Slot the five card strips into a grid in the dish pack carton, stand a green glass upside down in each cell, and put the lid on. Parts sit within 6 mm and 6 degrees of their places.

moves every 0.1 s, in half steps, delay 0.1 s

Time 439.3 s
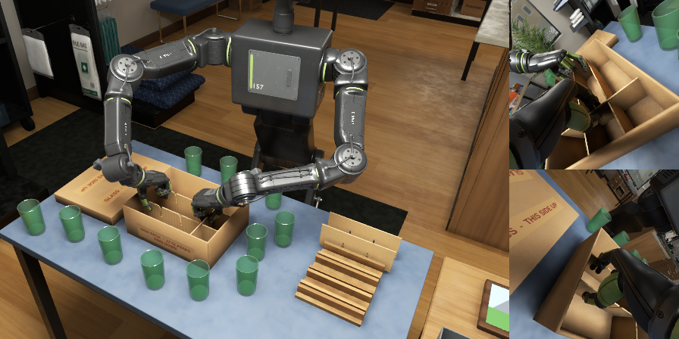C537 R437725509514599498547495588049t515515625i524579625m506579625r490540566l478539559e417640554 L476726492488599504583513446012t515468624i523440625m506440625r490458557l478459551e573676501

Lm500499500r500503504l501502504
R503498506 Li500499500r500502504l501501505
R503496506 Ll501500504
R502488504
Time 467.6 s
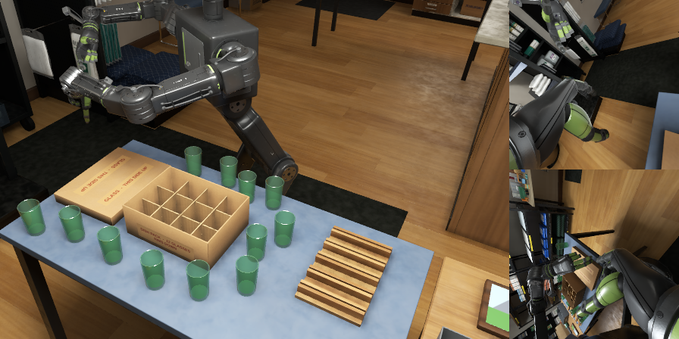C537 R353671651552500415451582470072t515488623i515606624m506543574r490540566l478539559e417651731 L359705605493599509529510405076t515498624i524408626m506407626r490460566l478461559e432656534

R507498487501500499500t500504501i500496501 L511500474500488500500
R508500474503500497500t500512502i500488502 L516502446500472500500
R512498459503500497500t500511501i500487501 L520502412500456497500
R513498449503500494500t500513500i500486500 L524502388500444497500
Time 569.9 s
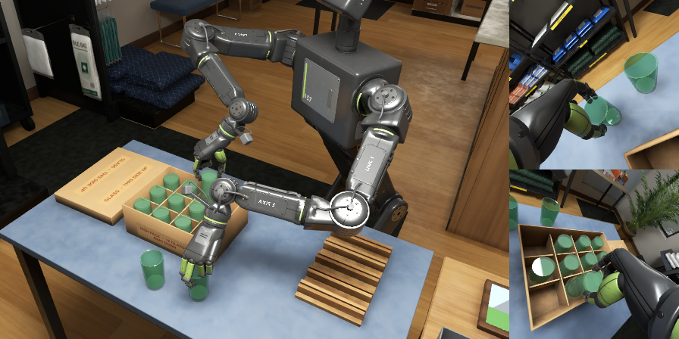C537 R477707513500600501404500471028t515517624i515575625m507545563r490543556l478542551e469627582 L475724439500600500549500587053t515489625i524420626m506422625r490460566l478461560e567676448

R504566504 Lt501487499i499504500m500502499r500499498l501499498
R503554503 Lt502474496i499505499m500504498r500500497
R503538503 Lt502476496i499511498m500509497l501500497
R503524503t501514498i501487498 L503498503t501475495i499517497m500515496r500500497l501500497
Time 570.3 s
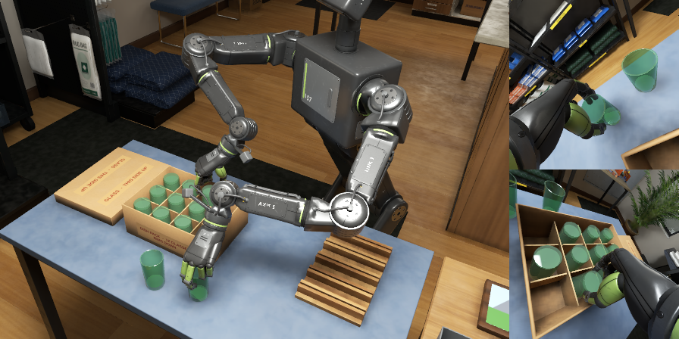C537 R477719513500600500404500471028t515517624i515575625m507545563r490543556l478542551e469635580 L475725439500600500549500587049t516484624i524419626m506422625r490460563l479461557e568677448

R504514504t499500500i500499500 L503494503i499518497r500500497
R503510506t500498500i500502500 L503472503m500514497r500500497l500500498e473482505
Rt500496500i500504500 L501438501r500500497l500500498
L501412501
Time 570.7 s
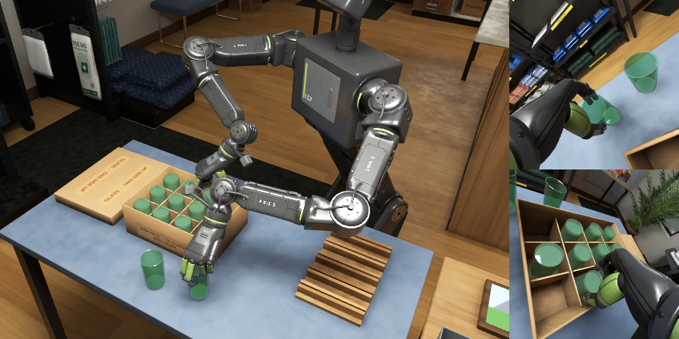C537 R477721513500600500404500471032t515515625i515578625m507545563r490543556l478542551e469636580 L475718439500600500549500587048t515485624i524421625m506424625r490460560l479461554e567673447

R503500503 L502396504r500499497l500499498
R503486503m500499505r500499502l501498502 L502398504
R504466504m500498507r500498506l500498505 L503414506
R503450506497502497500t500494500i500507500m500499509r500499504l501498505 L503440508503498500500r499499499l500499499e466468507
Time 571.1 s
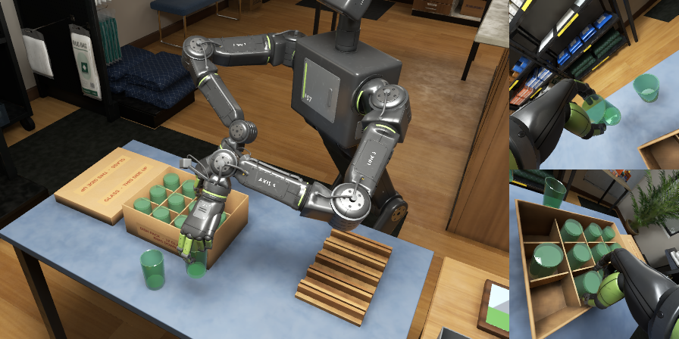C537 R477718513500600500404500471034t515513625i515580625m507544565r490542557l479540552e469635580 L475699439500600500549500587048t515485624i524421625m506424625r490459558l479460552e565667445

R500442506494504492500r500499503l500499503 L503468514510496501500
R495442511487508482500m500501504r500498503l500500502 L509484528523492505500
R488448522474514467500r500498504l500500502 L514486552541486509500r500499499l500499499
R481454529465520456500 L519482567554482510500
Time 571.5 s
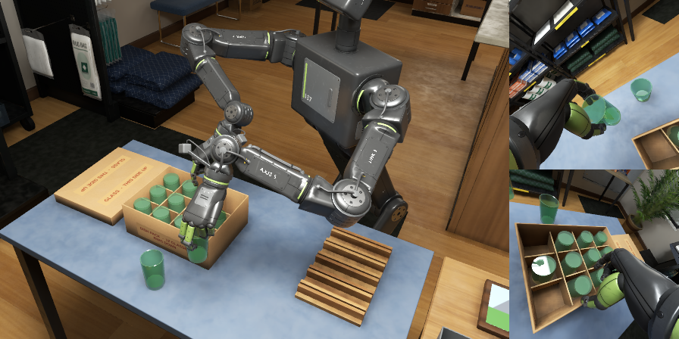C537 R477706514510599492403507475043t514507625i515586625m507544573r490540562l478539556e467629588 L476692444497599513545490589048t515485624i524421625m506424625r490458557l478459552e564664444

R477456533462522453500m499500501l500500502 L519480576561480511500
R478458532461522452500r500501501 L519480576561478511500
R480458530459522450500r500501501l500500502 L520482574561478511500
R482462530461522452500r500501501e515528589 L522484573563478512500e506540517
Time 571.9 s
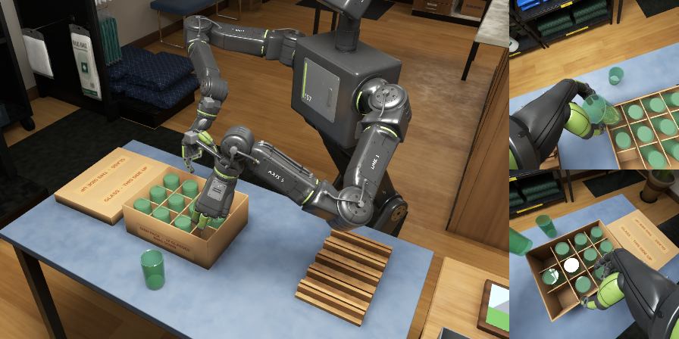C537 R472695519540583461408536484043t515507625i515586625m506544574r490540565l478539559e466631616 L479687461484583553534454582048t515485624i524421625m506424625r490458556l478458551e567670445

R482462530461522452500 L523484574563478512500e513544518
R482462527461522452500 L523484574563478512500
R484464529461522452500 L520486577563478512500
R491468521461522452500 L518488577563478512500
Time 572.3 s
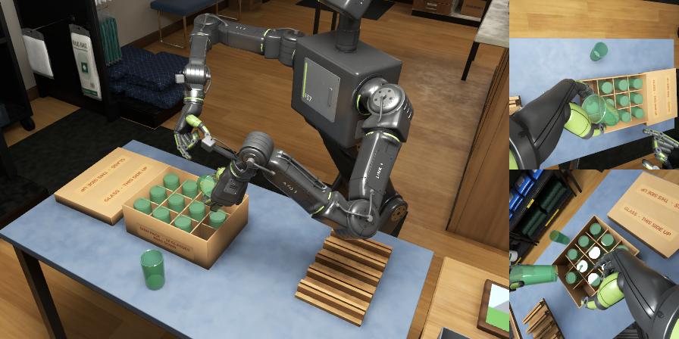C537 R468684524556543429427566482043t515507625i515586625m506544574r490540566l478539560e473639642 L484682481464543583527420553048t515485624i524421625m506424625r490458556l478458551e575684450

R496474510461522452500 L515488577563480512500
R504484498466520457500 L509494569553482511500
R512496487474516467500 L499500551541486509500
R515502484484510479500 L495502528526492505500
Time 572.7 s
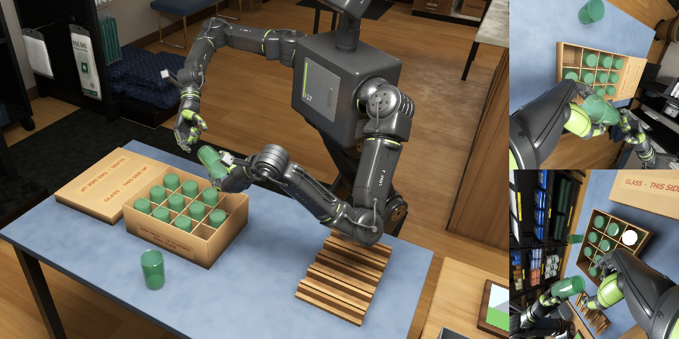C537 R468678524552504415448581472043t515507625i515586625m506544574r490540566l478539560e477645648 L484678496450505587529407521048t515485624i524421625m506424625r490458556l478458551e581698460

R512504490494504492500 L499502510511496503500
R508502497499500499500
hold
hold
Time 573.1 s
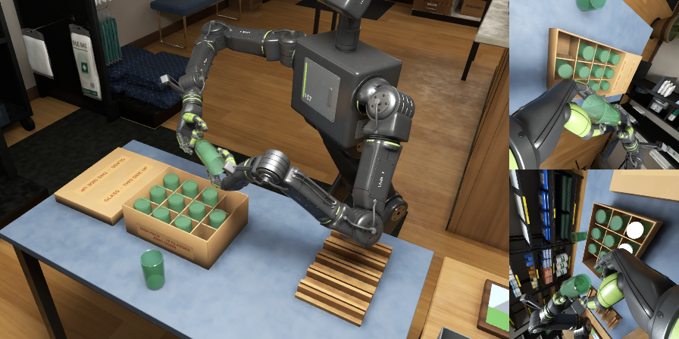C537 R468678523551500414451582470043t515507625i515586625m506544574r490540566l478539560e477646648 L483678497449500586529406517048t515485624i524421625m506424625r490458556l478458551e581700462

L504500501
R508500494
R512500484
R520500473
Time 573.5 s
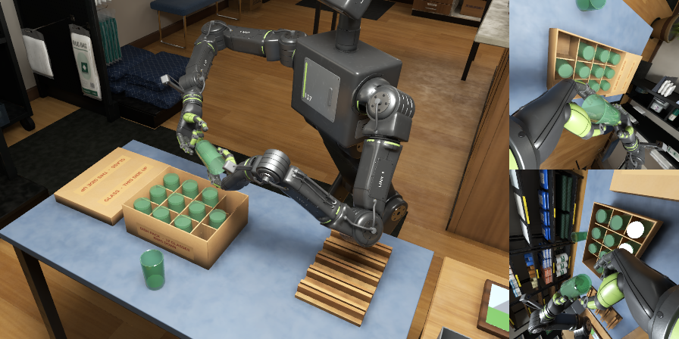C537 R469678521551499414451582470043t515507625i515586625m506544574r490540566l478539560e476646647 L484678497449500586529406517048t515485624i524421625m506424625r490458556l478458551e581700462

R526500464501498501500
R529498461t500511500i500489500
R526500467500500500500
R521502478t500510500i500489500e481500459 L504502501t502474495r500499500
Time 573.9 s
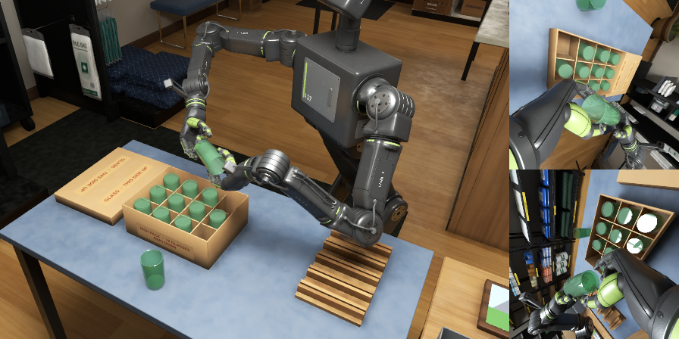C537 R474678514552500415451582470032t515514625i515579626m506544574r490540566l478539560e473645640 L483678497449500586529406517048t515485624i524421625m506424625r490458556l478458551e581700462

R515504490t500509500i501500500 L503504503
R511506497t501501499i501495499 L503506503
R510506498t502510498i502484497m501500498r500500498l501500498 L503506503
R510506498t502518496i503474494m501500497r500500497 L503506503t501487498i499508499m500506499
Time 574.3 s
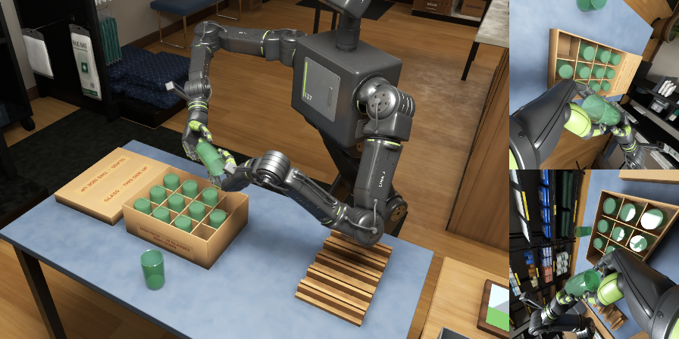C537 R474679513552500415451582470029t515517624i515577625m506544574r490540565l478539559e472644638 L484679497449500586529406517048t515485625i524421625m506424625r490457556l478458551e582700462

R508506497t502523495i503474494l501501497 L501506501t500499500i500500501m500501500
R508506497t502525494i503473493m500500497r500500497l501500497 L501506501t500502500i500498500m500498500
R510504498i502474494m500500497r500500497 L503506503t500503500i500496500m500496500
R510504498m500500497l500500498 L503506503t500509500i500490499m500489500r500501502l500501501
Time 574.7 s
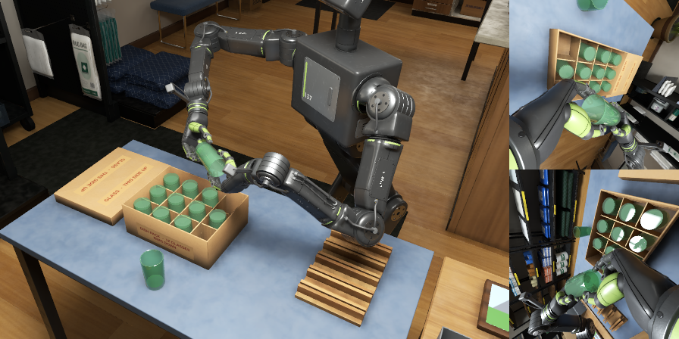C537 R474680513552500415451582470027t515518624i516576625m507544570r491540562l479539556e472644638 L484680497449500586529406517053t514488624i524419626m506422625r490457556l478458551e583700462

R508506500m500500497r500500497l500500498 L503506503t501514500i500487500m500485500r500500504l501502505
R504506507 L507506496t501510500i500491500m500489500r500501504l500501503
R499504516i504473493m500500497r500501497l500501498 L512506487t500504500l501501506
R498502520503498506500 L512506473494504500500r500503504l500501504
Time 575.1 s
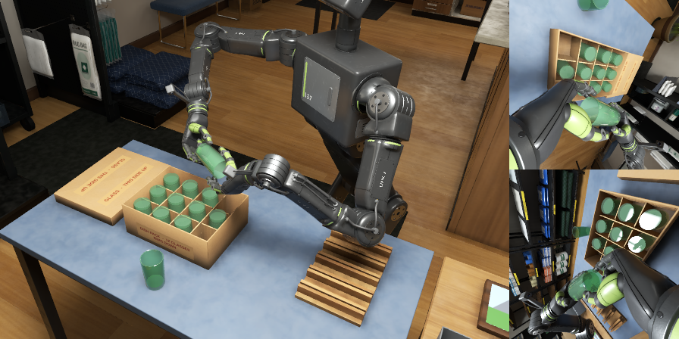C537 R474681514552500415451582470027t515518624i514576625m507544566r491540559l479540554e473645639 L484682496449500586530406517077t515500625i524407626m506408625r490458560l478460555e584700462

R499500518510496512500m500500497r499501498l500501498 L503508459484510502500t500499500r500502504
R509502508516492521500 L487514449473516502500l500500502
R521502495523486530500 L470520450462522502500r500500502l501500501
R529502484528484535500t502524494m500501499r500501499l500501499 L458522452453526503500r500500502
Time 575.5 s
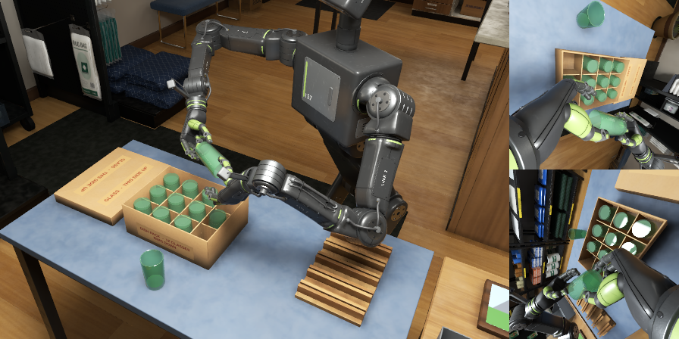C537 R474682516556518419441577476027t515518624i515576625m507544564r490541557l479541552e472641639 L481685486459516590534411531076t515499625i524407626m506408625r490460564l478460559e580694456

R531502482529484536500e473458430 L455524455452528504500
R532502484529484536500 L458522454452526504500
R535500484529484536500 L459522456452526504500
R535502484529484536500 L458522457451526503500
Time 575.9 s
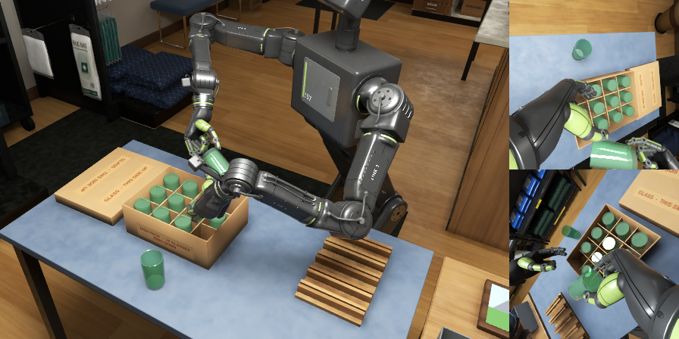C537 R480684513556550434424562483028t515518624i515576625m507545563r490542556l478542551e468632627 L471692475477548585545428553076t515499625i524407626m506408625r490460566l479461559e568683453

R533502482529484536500 L456524459452526504500
R533504482529484536500 L456524459452528504500
R533504482529484536500 L458524460452528504500
R535504484529484536500e507458399 L459524461451526506500
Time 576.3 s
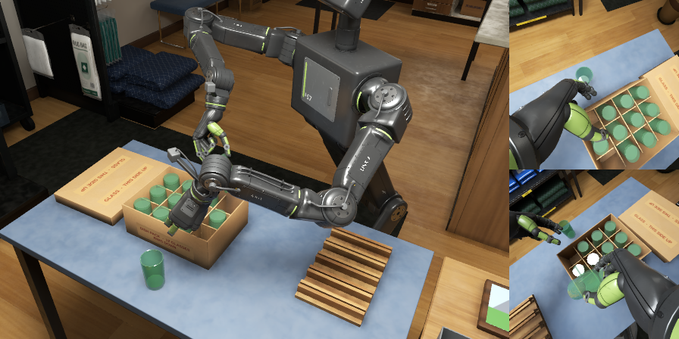C537 R485685510546574451412545485028t515518624i515576625m507545563r490542556l478542551e466625614 L462697466491572568558448563076t515499625i524407626m506408625r490460566l479461559e560676453

R536504482529484536500e514458398 L459524464451526506500
R536504482529484536500e520466398 L459524464452526504500
R535506484528484535500e527472399 L459524464452526504500
R529512486528484535500 L462530467453528505500
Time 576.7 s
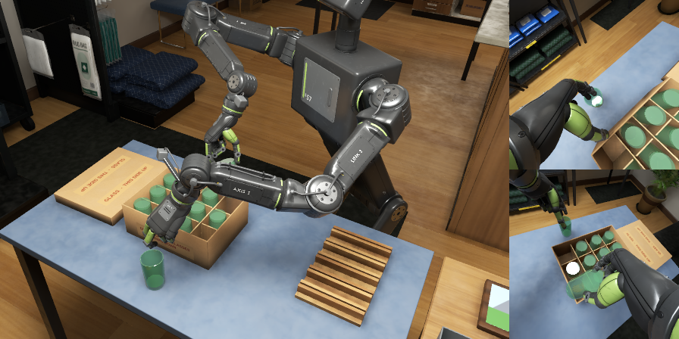C537 R491687507524594478404520480028t515518624i515576625m507545563r490542556l478542551e472611588 L451704454500594535574477563076t515499625i524407626m506408625r490460566l479461559e549668456

R521520490529484536500 L467532471453528505500
R515522493525486532500 L477534481456524505500
R511518497519488524500 L489532495466518504500
R507512501512492514500 L499526504480512503500
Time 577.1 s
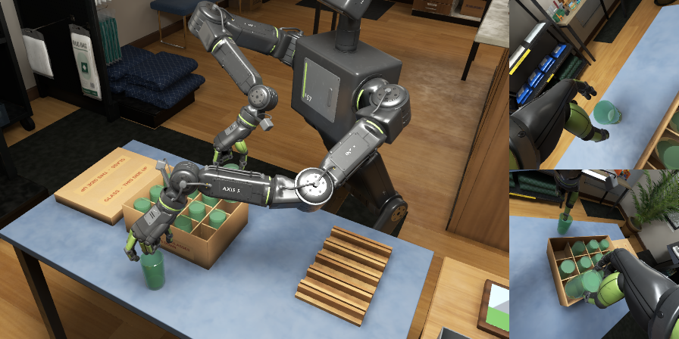C537 R493691505503600498404502472028t515518624i515576625m507545563r490542556l478542551e479608571 L445712447501600504585497553076t515499625i524407626m506408625r490460566l479461559e546667459

hold
R503502503501500501500
hold
hold
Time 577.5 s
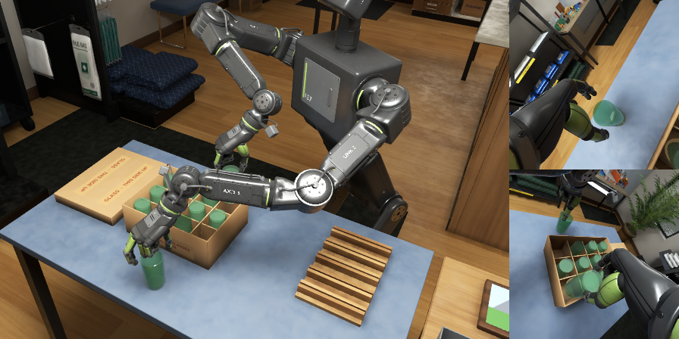C537 R493692505500600500404500471028t515517624i515576625m507545563r490542556l478542551e480608569 L445713447501600501586499551076t515499625i524407626m506408625r490460566l479461559e547668459

hold
R504500504
R503500506 L503496511
hold
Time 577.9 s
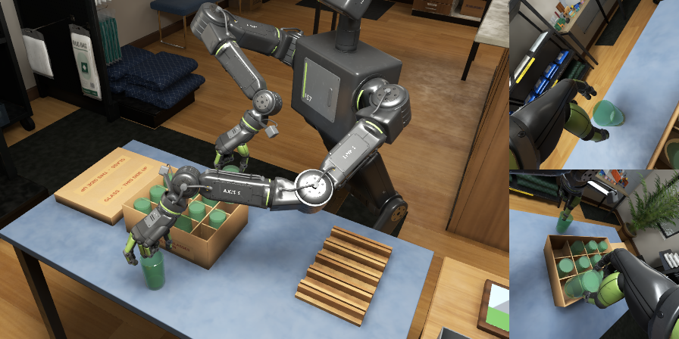C537 R493692506500600500404500471028t515517624i515576625m507545563r490542556l478542551e480608570 L445713447500600501586499551076t515499625i524407626m506408625r490460566l479461559e547669460

L503494511
hold
hold
R503502503 L504500507
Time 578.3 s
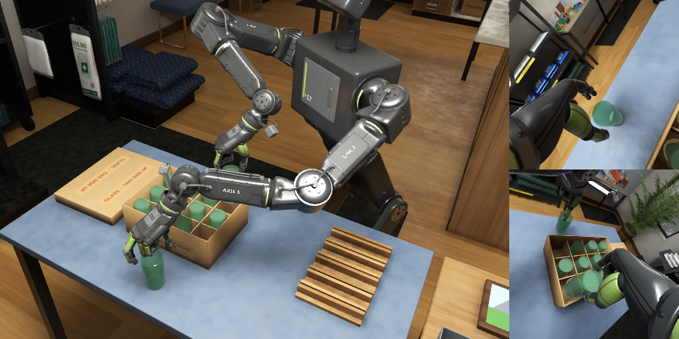C537 R493692506500600500404500471028t515517624i515576625m507545563r490542556l478542551e480608570 L445713448501600501586499551076t515499625i524407626m506408625r490460566l479461559e547668460

R503512503499500501500 L503510508
R503524500 L502522507t500495500i499505500m500506500
R503544500499500501500 L502534507499502501500t500489500i499511500m500512500
R501562501e484564485 L503540508t500489500i500511500m500512500
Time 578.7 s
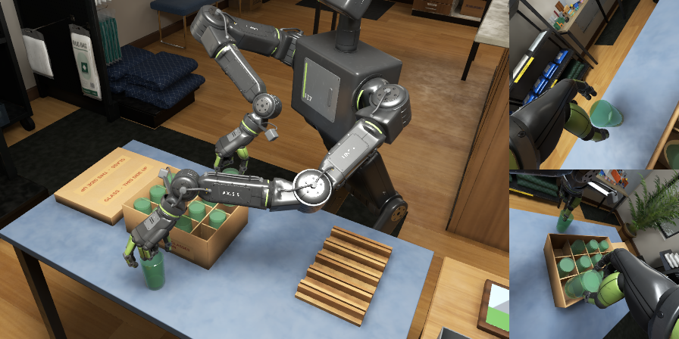C537 R493696505499600499404499471028t515517624i515576625m507545563r490542556l478542551e480609569 L444717447500600501586499551071t515497625i524410626m506411625r490460566l479461559e546669461

R503574503e476592488 L505532510t500490500i500511500m500512500
R503576503e473602496 L505518510t500502500i500511500m500510500
R504570504e479592502 Lt500496500i500502500m500502500
R503562506e486584503 Lt501485498i499503499m500503498r500499498l500500498
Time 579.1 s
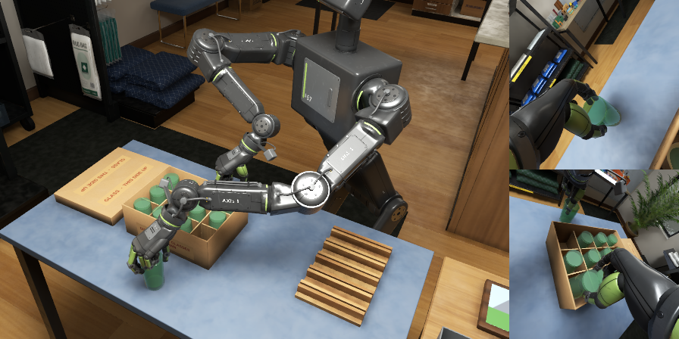C537 R493713505499600499404499471028t515517624i515576625m507545563r490542556l478542551e476629565 L444724447500600500586499551051t515491625i524424626m506425625r490460566l479461559e546673462

R504544504e490562507 Lt502472496i499506499m500505498r500500497
R503530503t502519497i502480496r500501500 Li499509498m500508497l501500497e467484526
R504518504t501507499i501493499 L505486513t502475495i499516498m500514497r500500497
R503510503t500499500i500501500r500499500 L503468511t501476495i499517498m500515497r500500497l501499498
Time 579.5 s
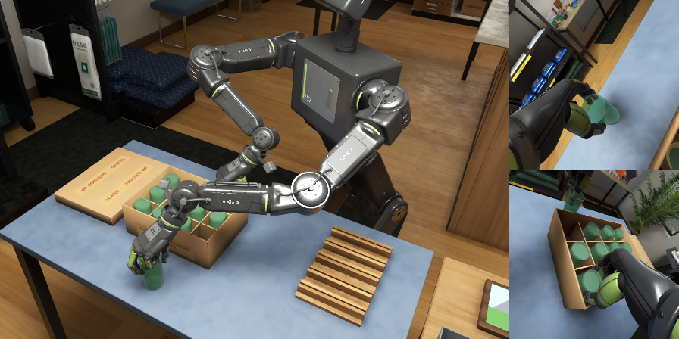C537 R493720505499600499404498471029t515517624i515576625m507545563r490542556l478542551e475637565 L444723447501600500586499552048t515484624i524421625m506423625r490460563l479461556e546671462

Rt500497500i500503500r500499500 L500440514r500500497l500500498
Rt500497500i500503500 L502406507t501474494r500500497l500500498
R504500504 L503388506500500500500
R504492504t499498500i500501500 L503388511t502473494i498514497m500512496r500499497l500499498
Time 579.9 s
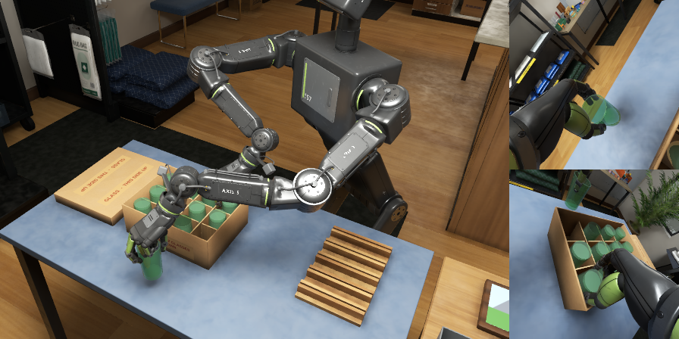C537 R493721505499600499404499471032t516515624i515579625m507545563r490541556l478542551e475637565 L444707446501600500586499552047t515486624i524422626m506425625r490460559l479460554e546665459

R504470504t499497500 L505410515501502501500
R503450506t499491500i500505500m500499502r500500502l500499501 L508436518504500501500
R496440507496504493500i500507500m500499506r500500504l500499503 L521460528520490499500r499499499l500499498
R488440513490510482500t500495500r500499503l500499503 L535474542537480499500
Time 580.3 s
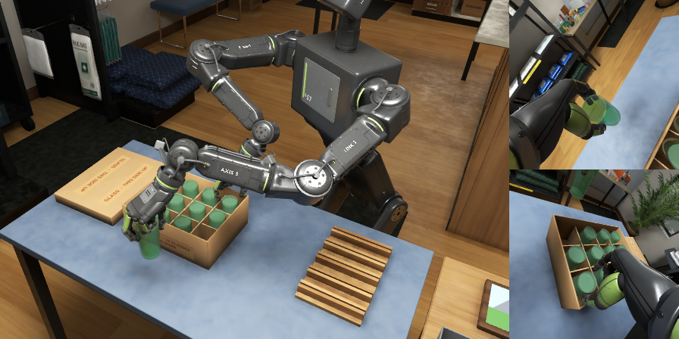C537 R492711506501600498404500472041t515508624i515583625m507544565r490541558l478541552e474631569 L446693449501600507584495555047t515486624i524422625m506424625r490459557l479459552e545660457

R474446525479518467500t500499500m500500506r500499506l501499505 L550482552549474497500e500502500
R463454536472526454500m500500506 L555482558555468497500r500498499
R457458542467528447500t500501500r500500504l500500503 L558480558559466496500
R456460541467528447500r500500502l500500502 L560482559562466496500
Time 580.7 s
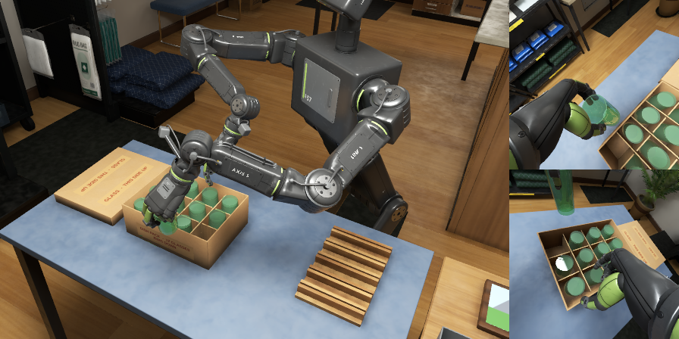C537 R487701510525595480404522484043t515507624i515586625m507544572r490540563l479540557e467629587 L455689459498592540571473565047t515486624i524422625m506424625r490458556l478458551e550663454

R456462541467530447500r500500502l500500502 L561484561562466496500
R457462539467530447500 L562486559561466494500
R459464541469528446500 L561488558561464494500
R460464539469528446500m500500501l500499501 L562488559561464497500t504473494
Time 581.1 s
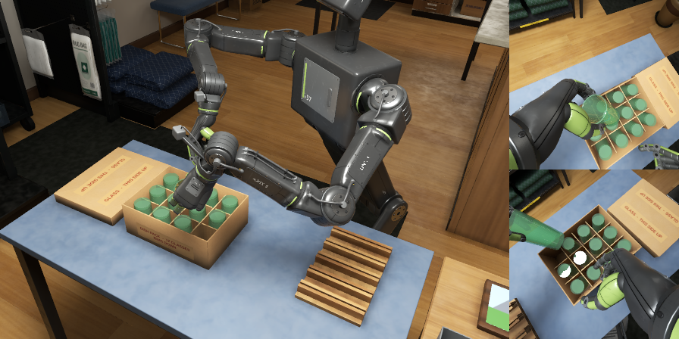C537 R477690518555565447421561494043t515507624i515586625m507544574r490540566l478540559e467636624 L469684475483561577551438560047t515485624i524422625m506424625r490457556l478458551e561677452

R460466539467530447500 L562488562561466497500e541558514
R463466536467530447500 L562488562562466496500
R472470529467528447500 L555490564562466496500
R482476516469528448500 L546492562559468496500
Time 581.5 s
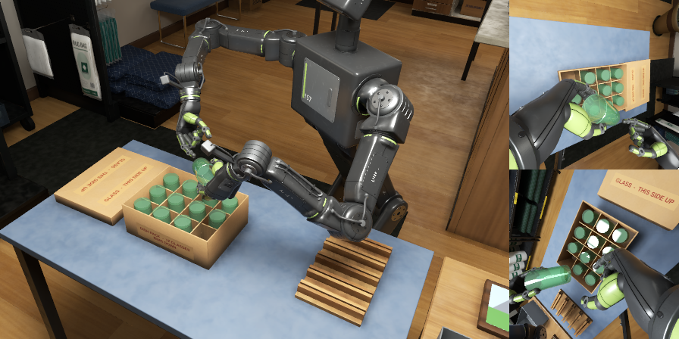C537 R469681525559525423451586490043t515507624i515586625m507544574r490540566l478539560e474643642 L481679489462523589535414537047t516485624i524422625m506424625r490457556l478458551e574692456

R497488500476524458500 L524496553549474497500
R510500487484516471500 L505500538534482499500
R512504487490508485500 L498502520517490500500t501474494
L500502506506498500500
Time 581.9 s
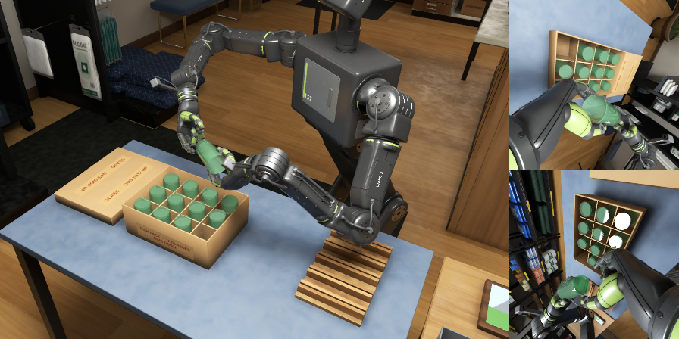C537 R468678523551500414470594482043t515507624i515586625m507544575r490540566l478539560e476648645 L483678497449500586529406518047t516485624i524422625m506424625r490457556l478458551e579701464

R506500500
hold
R506500500
hold
L506502500
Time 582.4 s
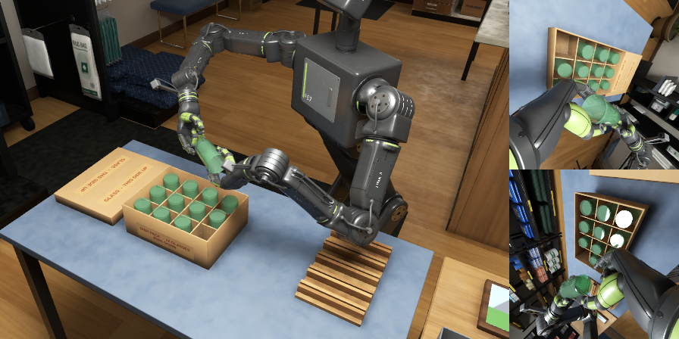C537 R468678523551500414471594482043t515507624i515586625m507544575r490540566l478539560e476648645 L483678498449500586529406517047t516485624i524422625m506424625r490457556l478458551e579701464

R506502497 L506504497
L506502497
hold
R506500500
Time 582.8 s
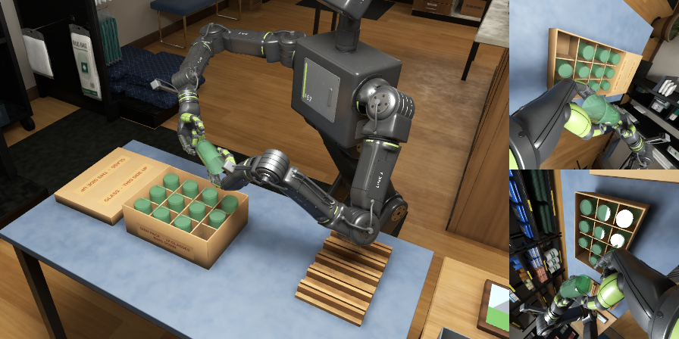C537 R469678523551500414470594482043t515507624i515586625m507544575r490540566l478539560e476648645 L483678497449500586529406517047t516485624i524422625m506424625r490457556l478458551e580701464

hold
R506500500
R511500491
R518500481
R525500471499502499500
